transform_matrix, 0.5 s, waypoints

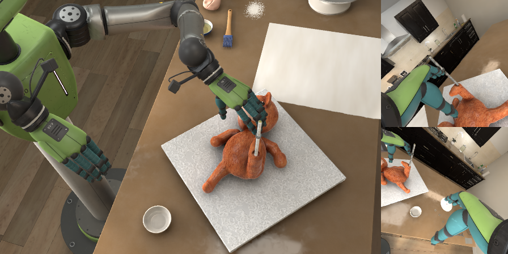R 444 -127 422, 0 0 -100, 100 8 0, 96, tips 15 -12 123, 21 106 124, 4 106 125, -13 107 122, -28 104 102. L 651 200 279, 33 -5 -94, -93 15 -34, 96, tips 15 12 123, 19 -102 125, 4 -106 125, -12 -107 122, -28 -104 102. Camera 916 -314 1183, -35 41 -84, 83 55 -8
right matrix: -0.082 0.997 0.000 0.444 0.997 0.082 0.000 -0.127 0.000 0.000 -1.000 0.422; gripper: 0.096; thumb: 0.015 -0.012 0.123; index: 0.021 0.106 0.124; middle: 0.004 0.106 0.125; ring: -0.013 0.107 0.122; little: -0.028 0.104 0.102
left matrix: -0.158 -0.929 0.334 0.651 -0.987 0.150 -0.052 0.200 -0.001 -0.338 -0.941 0.279; gripper: 0.096; thumb: 0.015 0.012 0.123; index: 0.019 -0.102 0.125; middle: 0.004 -0.106 0.125; ring: -0.012 -0.107 0.122; little: -0.028 -0.104 0.102

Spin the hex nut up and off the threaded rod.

right matrix: -0.082 0.997 0.000 0.444 0.997 0.082 0.001 -0.128 0.001 0.000 -1.000 0.422
left matrix: -0.164 -0.927 0.337 0.637 -0.986 0.155 -0.052 0.191 -0.004 -0.341 -0.940 0.279; index: 0.021 -0.106 0.125; middle: 0.004 -0.107 0.125; ring: -0.013 -0.107 0.122
